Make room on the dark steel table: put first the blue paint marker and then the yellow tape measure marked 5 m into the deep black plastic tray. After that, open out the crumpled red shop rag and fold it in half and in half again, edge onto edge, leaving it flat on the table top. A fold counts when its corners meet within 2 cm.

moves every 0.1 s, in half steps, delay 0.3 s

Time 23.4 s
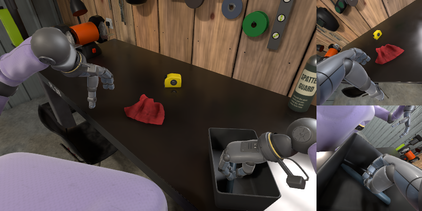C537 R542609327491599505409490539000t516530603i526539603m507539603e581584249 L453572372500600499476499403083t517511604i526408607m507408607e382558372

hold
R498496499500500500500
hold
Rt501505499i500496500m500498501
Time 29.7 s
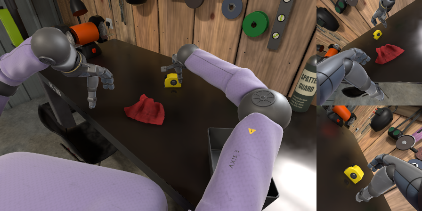C537 R516588434506593537495464593072t517496606i526584607m507584607e547556325 L453572372500600499476499403083t517511604i526408607m507408607e382558372

R490512544506514499500
R496506520503508500500
R499502504
hold
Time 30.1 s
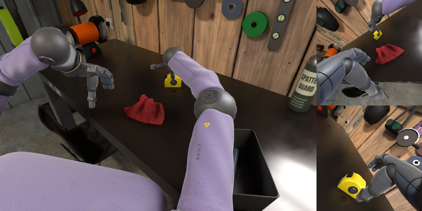C537 R512593450511591539510460591072t517496606i526584607m507584607e528563338 L453572372500600499476499403083t517511604i526408607m507408607e382558372

hold
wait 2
R501496493
R500496490
R502498491
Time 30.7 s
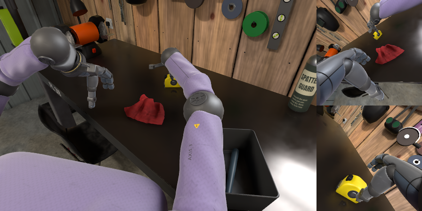C537 R512594452512591540512459590072t517496606i526584607m507584607e522566340 L453572372500600499476499403083t517511604i526408607m507408607e382558372

hold
R499498494
hold
R499500494
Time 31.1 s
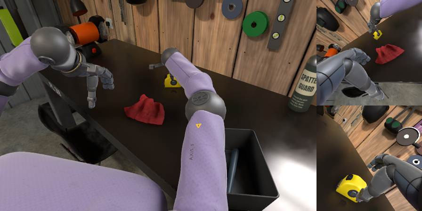C537 R513594452512591540512459590072t517496606i526584607m507584607e523565340 L453572372500600499476499403083t517511604i526408607m507408607e382558372

R500518497499498502500
R500536500496496502500
R500544503496496502500
R502546501496496502500
R502540501496496502500
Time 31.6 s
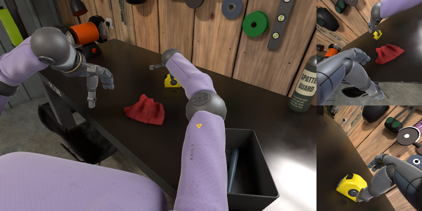C537 R513597452511591539511460591072t517496606i526584607m507584607e523568340 L453572372500600499476499403083t517511604i526408607m507408607e382558372

R500530500496498502500
R498516496
hold
R501496493
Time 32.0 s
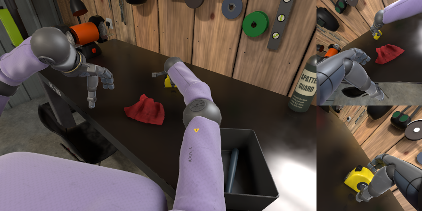C537 R513606454509593536509463592072t517496606i526584607m507584607e521573342 L453572372500600499476499403083t517511604i526408607m507408607e382558372

hold
Rt500504500i500496500m500496500
hold
Rt500504500i500496500m500496500
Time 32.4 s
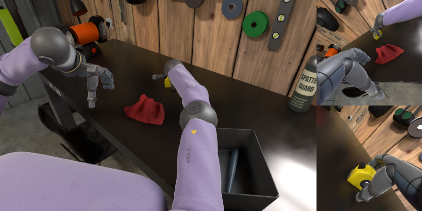C537 R513608454509593535509464593072t517496606i526584607m507584607e520575342 L453572372500600499476499403083t517511604i526408607m507408607e382558372

Rt500504500i500496500m500496500
Rt500504500i500496500m500496500
Ri500495500m500495500
Rt500503500i500495500m500495500
Rt500503500i500495500m500495500
Rt500503500i500495500m500495500
Rt500503500i500495500m500500499
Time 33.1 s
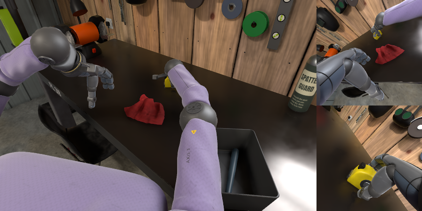C537 R513608454509593535509464593057t517503606i526576607m507576607e520575342 L453572372500600499476499403083t517511604i526408607m507408607e382558372

Rt500503500i500495500m500501500
Rt500504500i500495500
Rt500504500i500495500
Rt500504500
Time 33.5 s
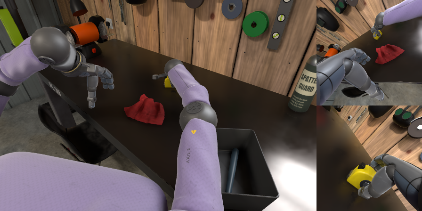C537 R513608454509593535509464593049t517506606i526571607m507571607e520575342 L453572372500600499476499403083t517511604i526408607m507408607e382558372

Rt500504500i500495500
Rt500504500
Rt500504500i500498500
Rt500505499i500495499m500497499
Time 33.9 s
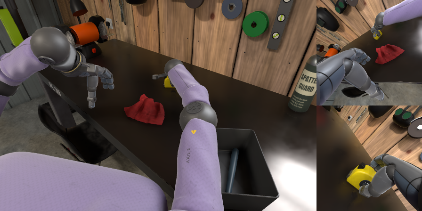C537 R513608454509593535509464593044t517511606i526571607m507571607e520575342 L453572372500600499476499403083t517511604i526408607m507408607e382558372

Rt501515498i500488498m500493499
Rt501523495i500481495m500489498
Rt502524494i500482495
Rt502526493i500481495m500489498
Rt502526493
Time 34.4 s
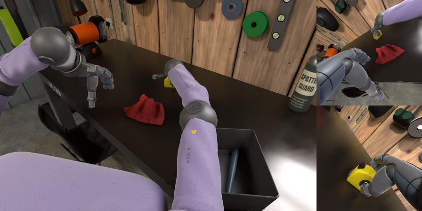C537 R513608454509593535509464593039t517514606i526568606m507568606e520575342 L453572372500600499476499403083t517511604i526408607m507408607e382558372

hold
hold
R498482477500494500500
R497464459498486499500
R500442438497480497500e579446461
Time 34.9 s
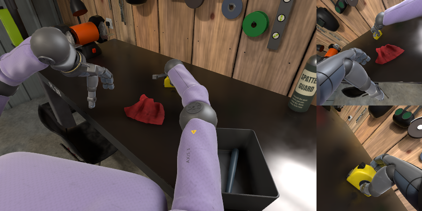C537 R513608454509593535509464593038t517514606i526568606m507568606e520575342 L453572372500600499476499403083t517511604i526408607m507408607e382558372

R496426424497476497500
R493422417497474497500
R493424417497472497500
R496428417494470498500
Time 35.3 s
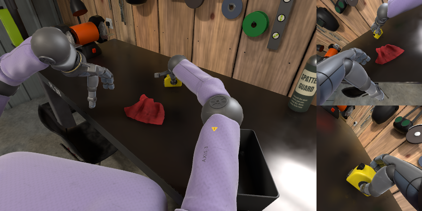C537 R513598443506594534496466594037t517514606i526567606m507567606e537564334 L453572372500600499476499403083t517511604i526408607m507408607e382558372

R502432413494470498500e555476449
R510444407495470496500e556484445
R517456400495470496500e558494442
R526472399494470498500e561510439
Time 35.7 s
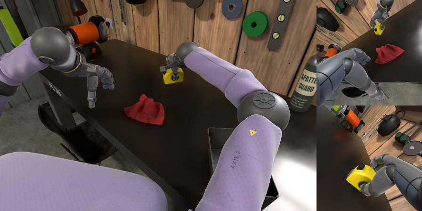C537 R512585427501595532478469592037t517514606i526567606m507567606e548558326 L453572372500600499476499403083t517511604i526408607m507408607e382558372

R529482399496470499500e558518439
R531490399496472499500e556522432
R534494399495472496500
R536494400495472496500
